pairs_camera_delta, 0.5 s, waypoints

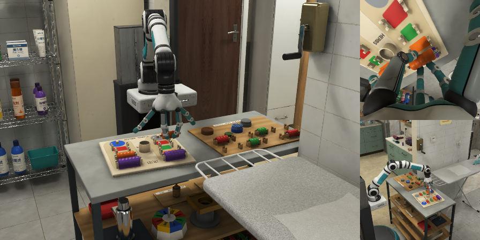R -42 47 1350, 4 97 26, 35 23 -91, 29, tips 0 -21 151, 112 -37 129, 13 20 150, -13 19 149, -113 -37 129. Base. Camera 598, 0 -94 -34

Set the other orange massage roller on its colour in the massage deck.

position x=-1 y=+35 z=+12 grip=-15 thumb thumb_x=+0 thumb_y=+6 thumb_z=-3 index index_x=+3 index_y=-1 index_z=-3 middle middle_x=-1 middle_y=-3 middle_z=-1 ring ring_x=+1 ring_y=-3 ring_z=-2 little little_x=-4 little_y=-1 little_z=-5 | base forward=+0 left=+0 turn_left=+0.0
